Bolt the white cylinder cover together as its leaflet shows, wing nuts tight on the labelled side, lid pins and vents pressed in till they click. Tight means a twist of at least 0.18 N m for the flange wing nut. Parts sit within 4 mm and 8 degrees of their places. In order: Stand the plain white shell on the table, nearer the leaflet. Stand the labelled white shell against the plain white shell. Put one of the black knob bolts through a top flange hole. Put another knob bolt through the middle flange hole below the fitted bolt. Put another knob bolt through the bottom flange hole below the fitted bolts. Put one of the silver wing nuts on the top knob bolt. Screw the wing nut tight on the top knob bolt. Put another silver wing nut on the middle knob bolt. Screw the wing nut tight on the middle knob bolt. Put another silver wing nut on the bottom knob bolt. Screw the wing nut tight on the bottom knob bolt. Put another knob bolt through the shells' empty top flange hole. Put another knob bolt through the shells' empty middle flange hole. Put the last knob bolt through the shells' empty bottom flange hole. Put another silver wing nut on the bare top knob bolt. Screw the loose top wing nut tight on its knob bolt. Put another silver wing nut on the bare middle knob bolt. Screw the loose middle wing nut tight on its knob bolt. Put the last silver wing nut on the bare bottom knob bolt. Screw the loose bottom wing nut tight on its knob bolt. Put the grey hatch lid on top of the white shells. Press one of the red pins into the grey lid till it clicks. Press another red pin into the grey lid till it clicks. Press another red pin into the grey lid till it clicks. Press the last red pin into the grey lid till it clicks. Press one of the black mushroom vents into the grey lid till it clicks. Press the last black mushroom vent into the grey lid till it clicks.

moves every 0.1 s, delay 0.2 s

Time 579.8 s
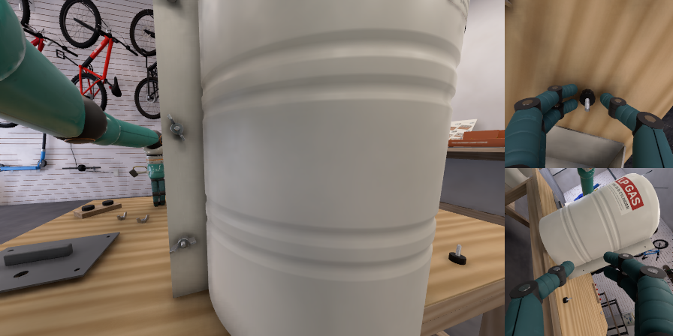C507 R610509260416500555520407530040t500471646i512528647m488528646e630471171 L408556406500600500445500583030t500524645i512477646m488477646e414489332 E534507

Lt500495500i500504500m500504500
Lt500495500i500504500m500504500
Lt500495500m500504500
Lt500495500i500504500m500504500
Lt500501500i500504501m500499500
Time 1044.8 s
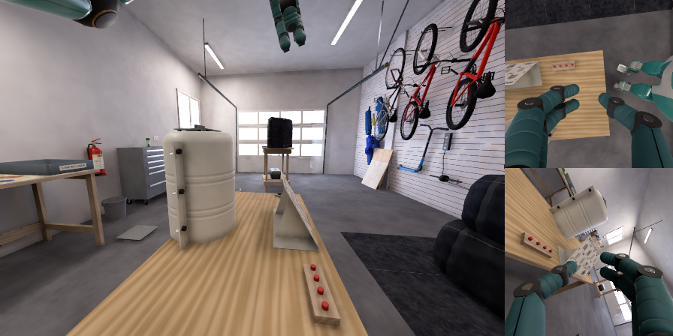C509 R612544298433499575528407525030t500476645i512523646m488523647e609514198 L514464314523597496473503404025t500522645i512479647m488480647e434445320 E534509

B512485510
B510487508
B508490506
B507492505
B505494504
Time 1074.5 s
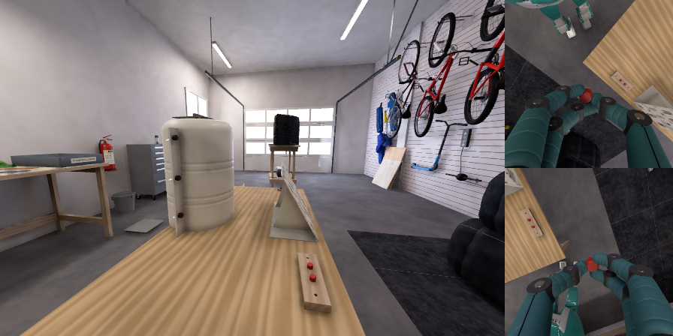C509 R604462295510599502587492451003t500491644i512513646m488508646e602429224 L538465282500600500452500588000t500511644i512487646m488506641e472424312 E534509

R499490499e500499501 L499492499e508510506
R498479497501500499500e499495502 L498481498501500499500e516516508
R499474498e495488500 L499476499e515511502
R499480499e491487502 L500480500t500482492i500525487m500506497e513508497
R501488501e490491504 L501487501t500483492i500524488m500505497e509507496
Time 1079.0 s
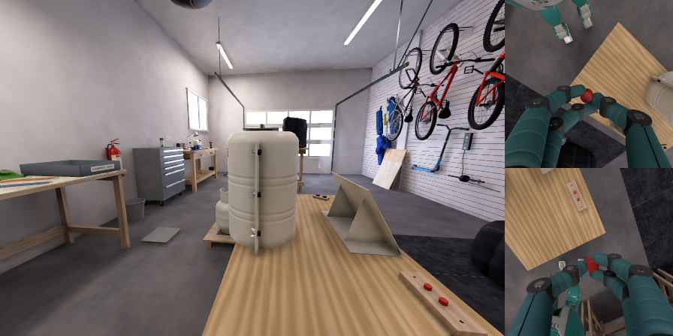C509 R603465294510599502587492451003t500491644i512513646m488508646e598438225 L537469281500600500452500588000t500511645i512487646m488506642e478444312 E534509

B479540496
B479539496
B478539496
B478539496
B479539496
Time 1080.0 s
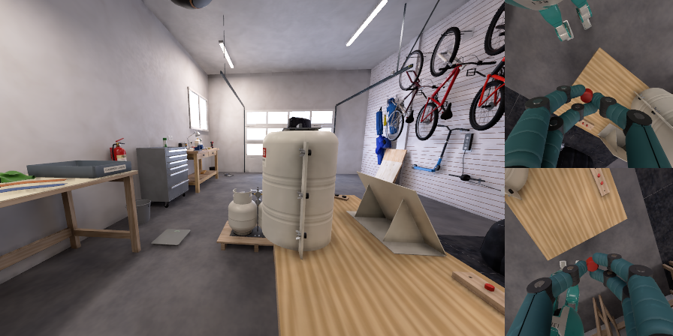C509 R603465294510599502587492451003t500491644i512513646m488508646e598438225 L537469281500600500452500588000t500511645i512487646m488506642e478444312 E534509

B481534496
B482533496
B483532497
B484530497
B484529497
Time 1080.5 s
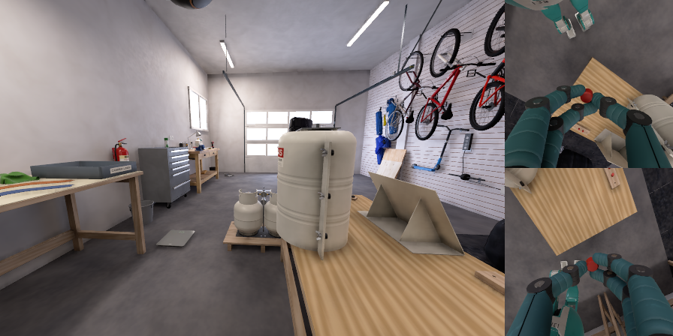C509 R603465294510599502587492451003t500491644i512513646m488508646e598438225 L537469281500600500452500588000t500511645i512487646m488506642e478444312 E534509

B485528497
B486527497
B487525498
B487524498
B488522498
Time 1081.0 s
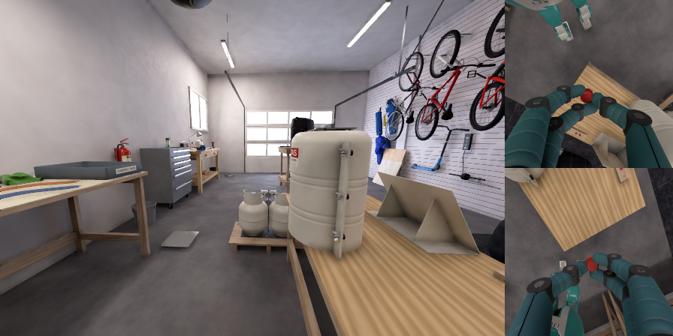C509 R603465294510599502587492451003t500491644i512513646m488508646e598438225 L537469281500600500452500588000t500511645i512487646m488506642e478444312 E534509

B489520498
B490519498
B491517498
B492515498
B492513499
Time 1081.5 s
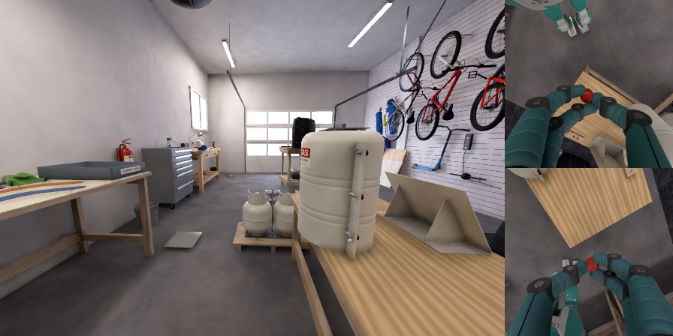C509 R603465294510599502587492451003t500491644i512513646m488508646e598438225 L537469281500600500452500588000t500511645i512487646m488506642e478444312 E534509

B493511499
B495510499
B496508499
B497506499
B498504500
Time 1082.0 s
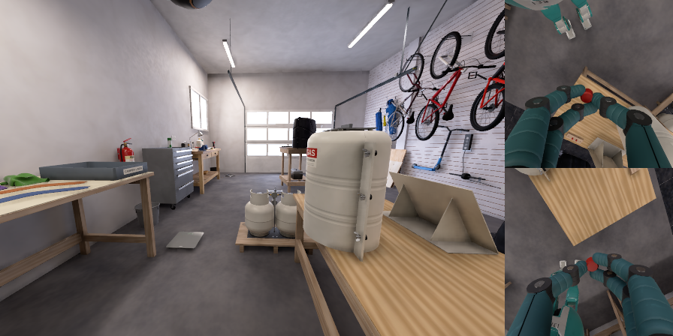C509 R603465294510599502587492451003t500491644i512513646m488508646e598438225 L537469281500600500452500588000t500511645i512487646m488506642e478444312 E534509

hold
hold
hold
hold
hold
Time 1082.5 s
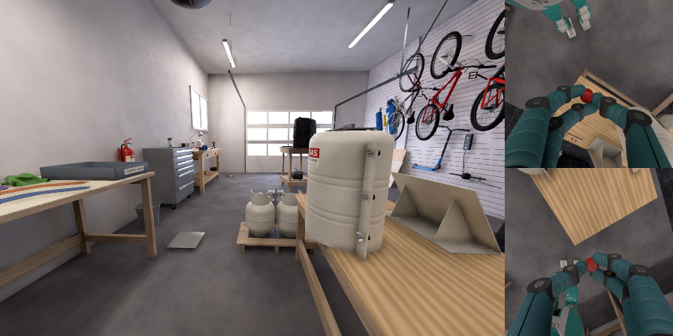C509 R603465294510599502587492451003t500491644i512513646m488508646e598438225 L537469281500600500452500588000t500511645i512487646m488506642e478444312 E534509

hold
B502501500
B506503499
B512507499
B519511498
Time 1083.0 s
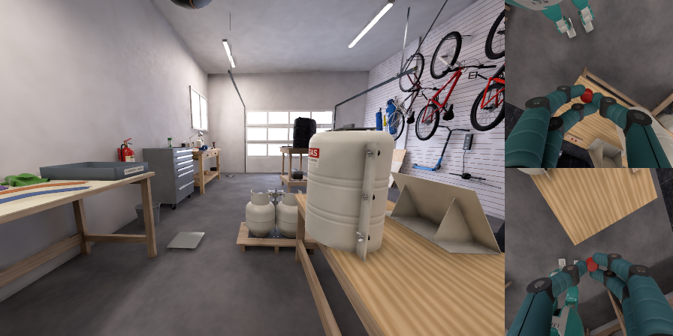C509 R603465294510599502587492451003t500491644i512513646m488508646e598438225 L537469281500600500452500588000t500511645i512487646m488506642e478444312 E534509

B526514497
B532517496
B538520496
B542523496
B547526495
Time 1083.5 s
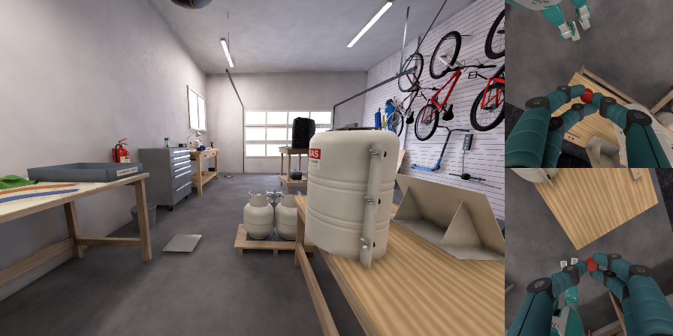C509 R603465294510599502587492451003t500491644i512513646m488508646e598438225 L537469281500600501452500588000t500511645i512487646m488506642e478444313 E534509

B552528494
B556529494
B558531494
B559532493
B561533493
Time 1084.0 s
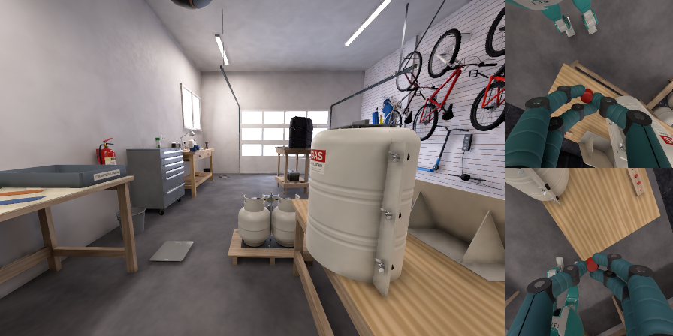C509 R603465294510599502587492451003t500491644i512513646m488508646e598438225 L537469281500600500452500588000t500511645i512487646m488506642e478444312 E534509

B561533493
B561533493
B561533494
B560532494
B557531494
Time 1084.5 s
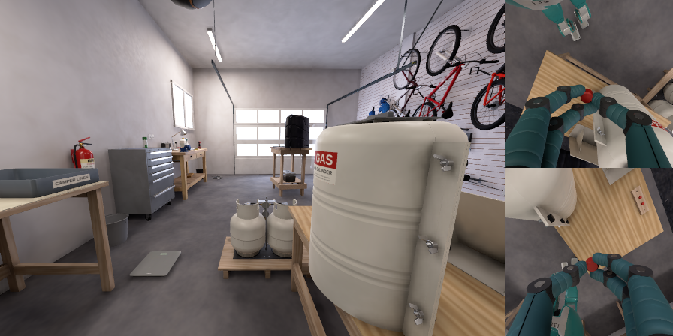C509 R603465294510599502587492451003t500491644i512513646m488508646e598438225 L537469281500600500452500588000t500511645i512487646m488506642e478444312 E534509

B555530494
B551528494
B547525494
B543522495
B538520496
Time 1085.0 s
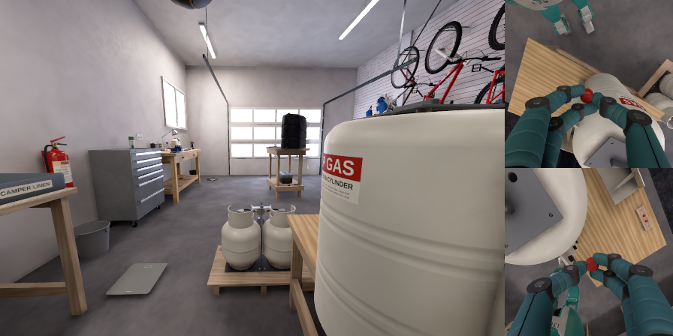C509 R603465294510599502587492451003t500491644i512513646m488508646e598438225 L537469281500600500452500588000t500511645i512487646m488506642e478444312 E534509

B532517497
B526515497
B519511498
B513507499
B507503499
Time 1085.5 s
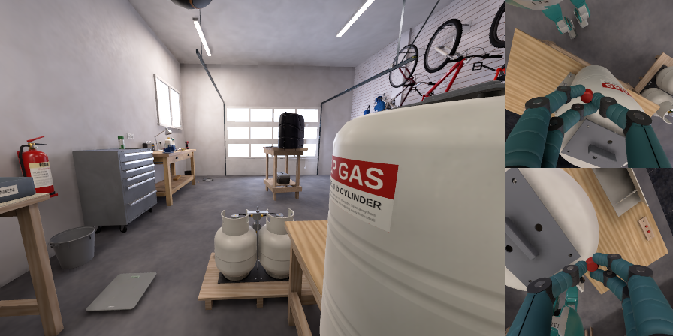C509 R603465294510599502587492451003t500491644i512513646m488508646e597438225 L537469281500600500452500588000t500511645i512487646m488506642e478444312 E534509

hold
hold
hold
hold
hold
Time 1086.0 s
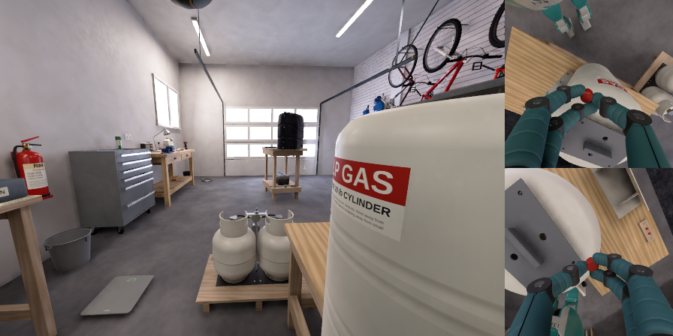C509 R603465294510599502587492451003t500491644i512513646m488508646e597438225 L537469281500600500452500588000t500511645i512487646m488506642e478444312 E534509

hold
hold
hold
E490501
E466503
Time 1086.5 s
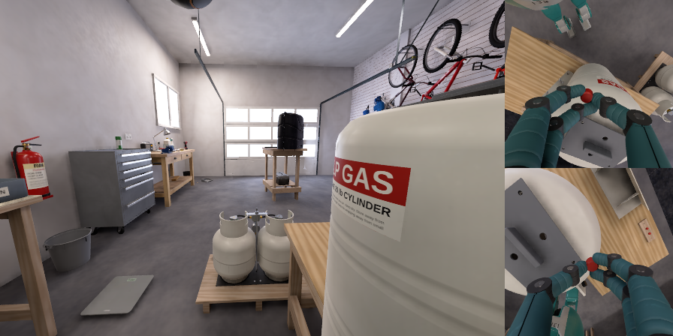C509 R603465294510599502587492451003t500491644i512513646m488508646e597438225 L537469281500600500452500588000t500511645i512487646m488506642e478444312 E534509

E432505
E401508
E382509
E380509
E395508
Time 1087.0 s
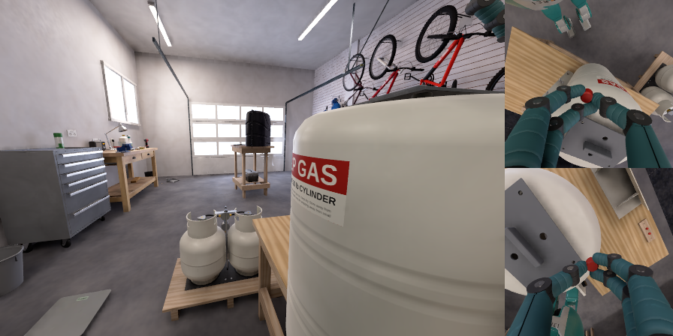C510 R583465316509599504596492473003t500491644i512513646m488508646e595438248 L523468288500600500433500574000t500511645i512487646m488506642e458443304 E521510

E426506
hold
Lt500483492
hold
hold
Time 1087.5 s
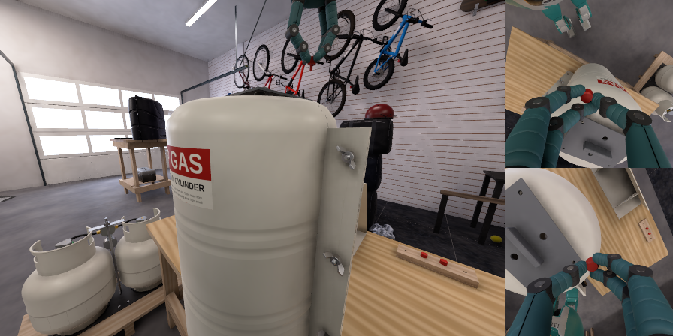C512 R528464345506599508597492524003t500491644i512513646m488508646e571437291 L489467291500600500405500532000t500511645i512487646m488506642e424442273 E491512

hold
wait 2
R497504496499500500500
R494508492498501500500e503499499
R490512487497501500500e504496497
R488515483497501500500e505493496
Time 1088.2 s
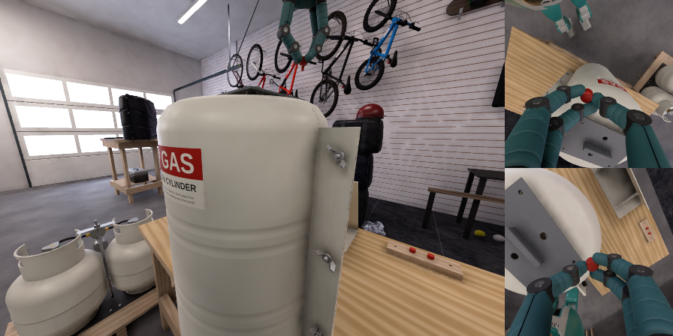C512 R525464345506600508596492526003t500491644i512513646m488508646e570437292 L488467291500600500405500530000t500511645i512487646m488506642e423442272 E490512

R488516483497501500500e505494496
R491518487497501499500e503498498
R495515493e502500500
R498513498
R500511500
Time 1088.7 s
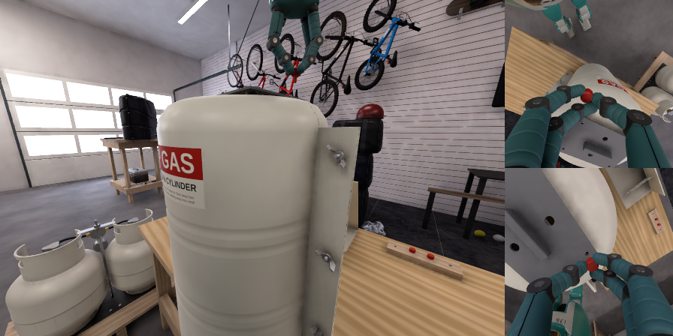C512 R520473337507600503597492524003t500491644i512513646m488508646e572434291 L488467291500600500405500530000t500511645i512487646m488506642e423442272 E490512

R501508500
hold
R500501500
hold
hold
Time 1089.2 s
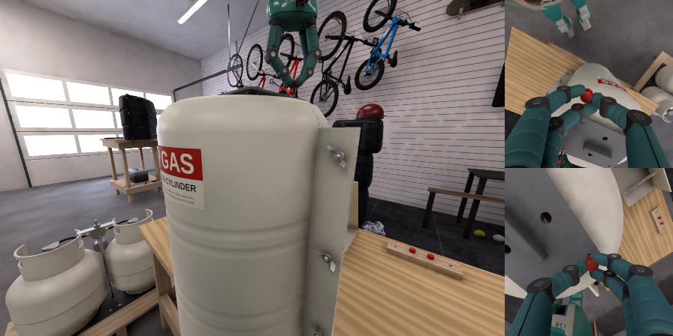C512 R520478336507600502597492524003t500491644i512513646m488508646e574436291 L488467291500600500405500530000t500511645i512487646m488506642e423442272 E490512

R500501501
R499502502499499501500
R499503501
R499504500
R500504500
R500504500
R500504500
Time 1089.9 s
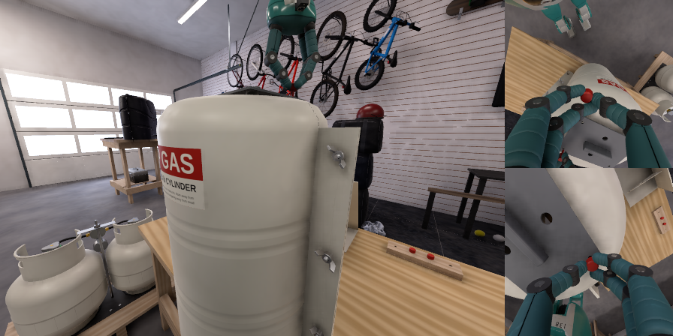C512 R519479337506600501597494525003t500491644i512513646m488508646e574437292 L488467291500600500405500530000t500511645i512487646m488506642e423442272 E490512

R500504501
hold
hold
R500503500
R500505500
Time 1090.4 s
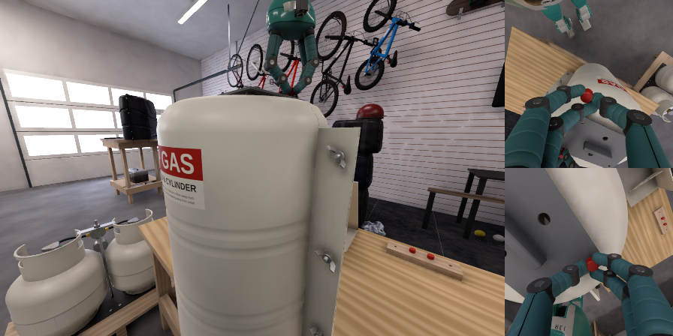C512 R519481337506600502597494525003t500491644i512513646m488508645e574438292 L488467291500600500405500530000t500511645i512487646m488506642e423442272 E490512

R500507500
R500510500
R500512501
R500514501t500527484i500477490m500481490
R500516501
R501518501
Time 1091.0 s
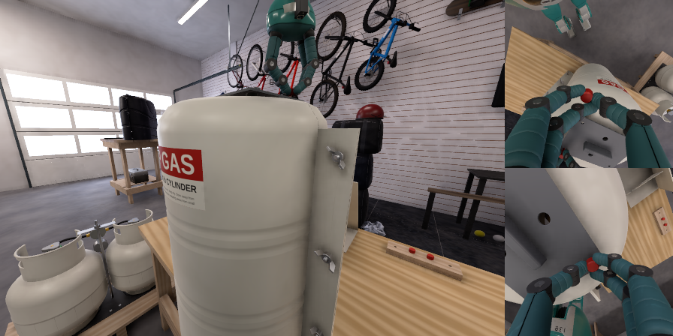C512 R519481337506600502597494525002t500491644i512513645m488508645e574438292 L488468291500600500405500530000t500511645i512487646m488506642e423442272 E490512

R501517501498500499500
hold
hold
hold
R503513501
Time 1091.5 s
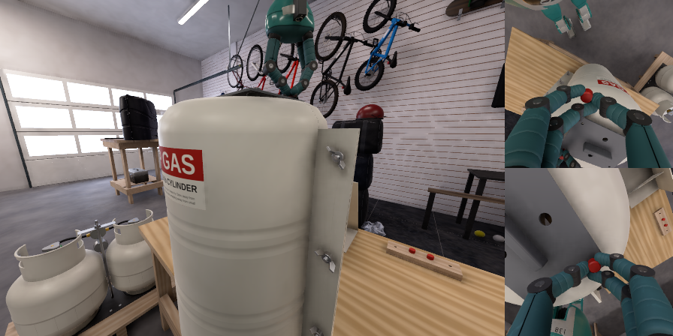C512 R519482337506600503597493525000t500493643i512515646m488504643e574439293 L488468291500600500405500530000t500511645i512487646m488506642e423443272 E490512

R503511501
R503507501
R502504500
R502501500
R502500500t500522486i500472487m500487493
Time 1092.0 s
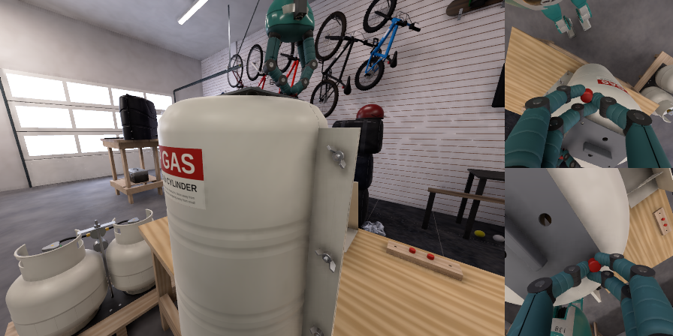C512 R519481337506600502597493525000t500494642i512516646m488504643e574438292 L488467291500600500405500530000t500511645i512487646m488506642e424442272 E490512

hold
R501500499
Rt500517491i500474489m500492496
Rt500514493i500477490m500495497
hold
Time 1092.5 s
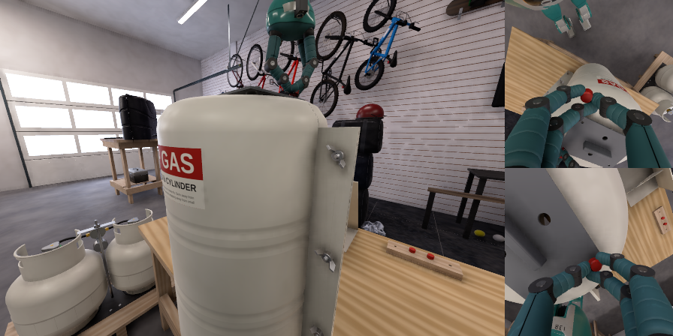C512 R519481337507600501597493525000t500495642i512517647m488502643e574438292 L488467291500600501405500530000t500511645i512487646m488506642e423442272 E490512

R500500500501500499500
R500501500502500498500
R499501499504500497500
R499501499505500497500
R500501499505500497500
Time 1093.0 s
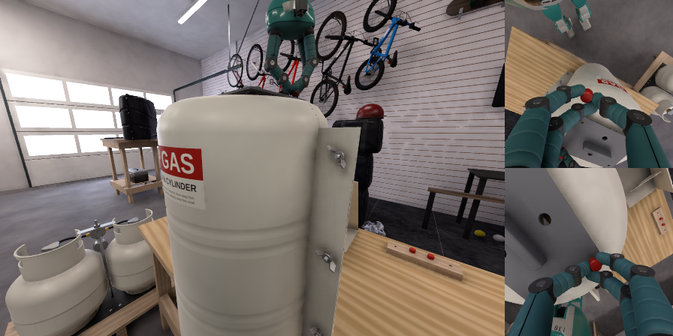C512 R519481337508600503597492525000t500494643i512517647m488502643e574438292 L488467291500600501405500530000t500511645i512487646m488506642e424442272 E490512

R499501499505500497500
R499500499505500497500
R499500499504500497500
R500501499503500497500m500496498
R500502500503500498500
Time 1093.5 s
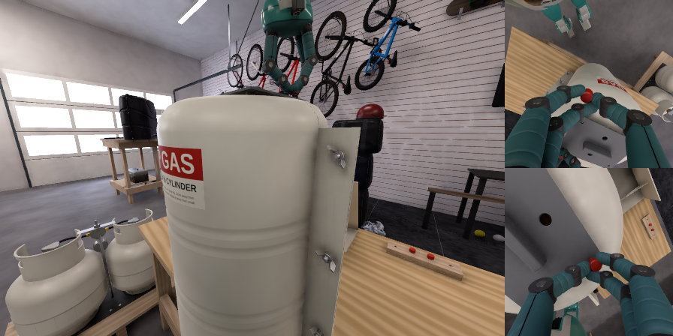C512 R519481336513598513596484524000t500494643i512517647m488502643e574436291 L488467291500600501405500530000t500511645i512487646m488506642e424442272 E490512

R500503500
R500503500
R500504501t500517490i500474488m500494497
Rt500520488i500471486m500491496
Rt500522486i500469485m500489495
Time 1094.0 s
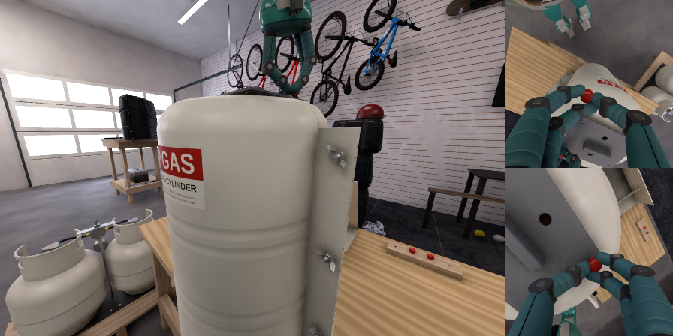C512 R518481336516597517595480523000t500494643i512517647m488502643e574435291 L488467291500600501405500530000t500511645i512487646m488506642e423442272 E490512

hold
hold
R501502500m500490495
hold
R501502500
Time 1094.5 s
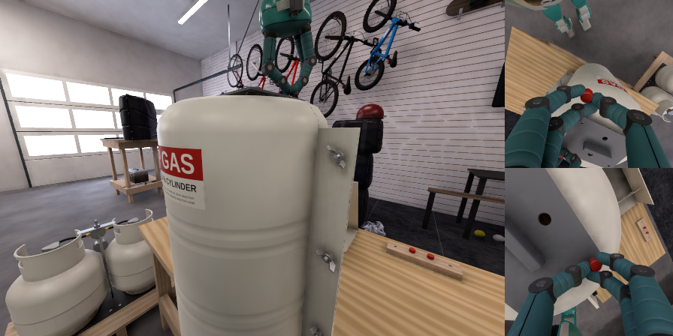C512 R518482336516597517595480523000t500495642i512517647m488502643e574435291 L488467291500600501405500530000t500511645i512487646m488506642e423442272 E490512

R501502501
R501502502
R500502502
hold
R499502501
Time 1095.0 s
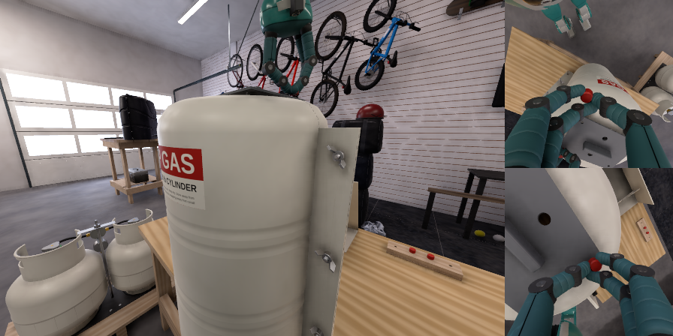C512 R519482336516597517595480523000t500495642i512517647m488502643e574436291 L488467291500600501405500530000t500511645i512487646m488506642e424442272 E490512

hold
R499502500t500521487i500469484
hold
R500502499
R501502499
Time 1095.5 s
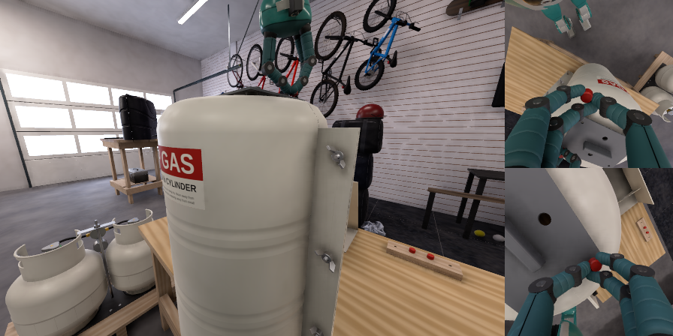C512 R518482336516597517595480523000t500495642i512517647m488502643e574436291 L488467291500600501405500530000t500511645i512487646m488506642e423442272 E490512

R501501500
hold
R500502501
hold
hold
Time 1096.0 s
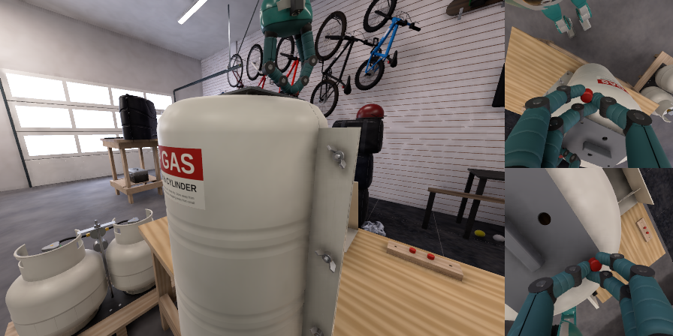C512 R519482336516597517595480523000t500495642i512517647m488502643e575435291 L488467291500600500405500530000t500511645i512487646m488506642e424442272 E490512

hold
R500504501
R500505501i500468483m500491496
R500506501
R500506501
hold
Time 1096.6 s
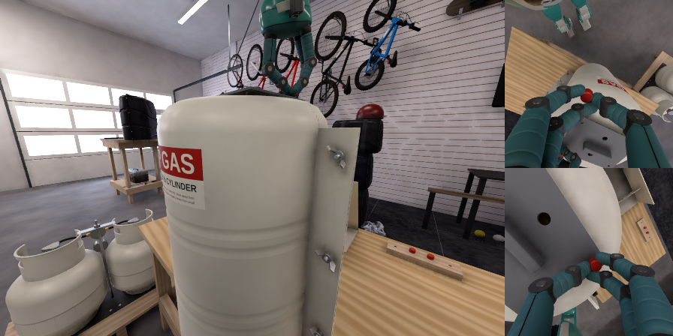C512 R519482336516597517595480523000t500495642i512517647m488502643e574436291 L488467291500600501405500530000t500511645i512487646m488506642e423442272 E490512

hold
R500506501
R500508500
R500510500
R500511500499500500500
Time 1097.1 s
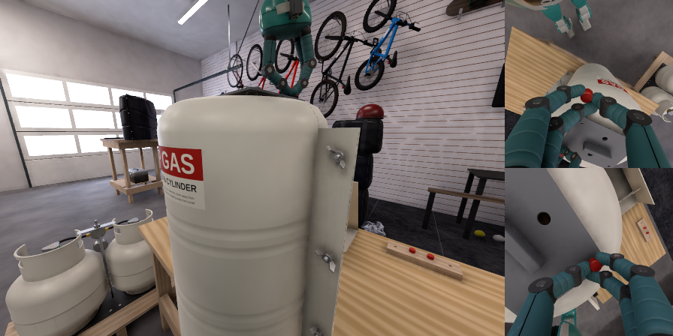C512 R518483336516597517595480523000t500495642i512517647m488502643e574436291 L488467291500600500405500530000t500511645i512487646m488506642e423442272 E490512

R501512500
R501513500t500521487i500472488m500487493
hold
hold
R501509500t500511494i500485495m500493497
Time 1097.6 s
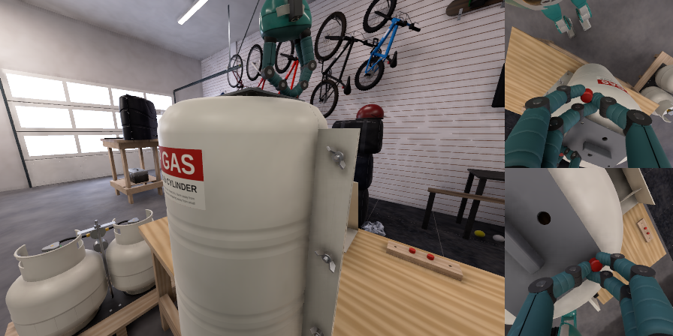C512 R518483336516597518595480522000t500496641i512518647m488502643e575436291 L488468291500600500405500530000t500511645i512487646m488506642e423442272 E490512

R501505500t500499500i500499500m500500501
R500502500t500498501i500501500m500502501
R500500499500500501500t500497500i500502499m500503500
R501499500499500502500t500496500i500502499m500504500
R502498501497500504500t500491501i500504499m500512501
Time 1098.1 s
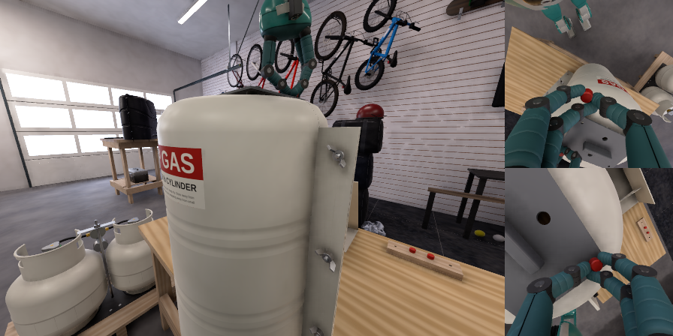C512 R518483336516597517595480523000t500494642i512520648m488503643e574436291 L488467291500600500405500530000t500511645i512487646m488506642e424442272 E490512

R502498502495500505500t500489503m500517503
R503498503493499506500t500491503m500518504
R503498503492499507500t500494503i500498500m500516504
R503499502493500506500i500496500m500504502
R503499502494500505500t500498501i500496500m500498501
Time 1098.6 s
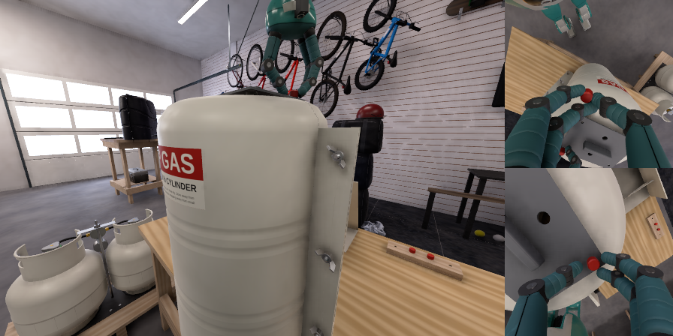C512 R519482336508599508596491525023t500482644i512525647m488520646e576438291 L488467291500600501405500530000t500511645i512487646m488506642e424442272 E490512

R502499502496500504500m500495500
R501500501497500503500t500499500
hold
R500501500500500500500
hold
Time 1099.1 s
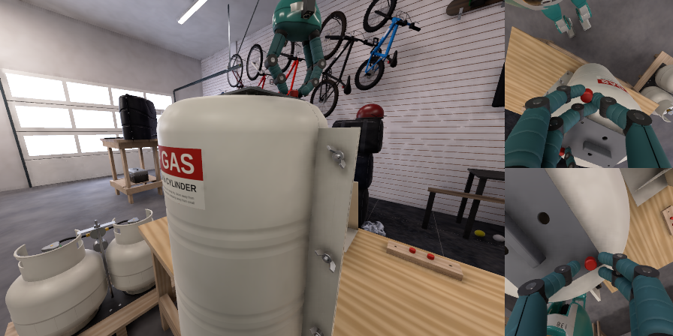C512 R520481337500600500597500525024t500479646i512520647m488520647e578440292 L488467291500600501405500530000t500511645i512487646m488506642e423442272 E490512

Rt500505500i500495500m500495500
R500501501m500494500
Rt500505500i500495500m500494500
R500501501t500505500i500494500m500494500
Rt500505500i500495500m500494500
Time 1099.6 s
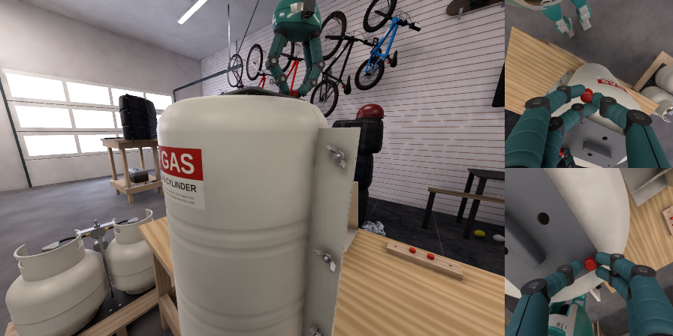C512 R520481337500600500597500525015t500483646i512516647m488516647e578440292 L488467291500600501405500530000t500511645i512487646m488506642e423442272 E490512

Rt500505500i500494500m500494500
Rt500502499i500499499m500498499
Rt500513494i500491496m500490495
Rt500524487i500482491m500481490
Rt500530481i500476488m500475487
Rt500529482
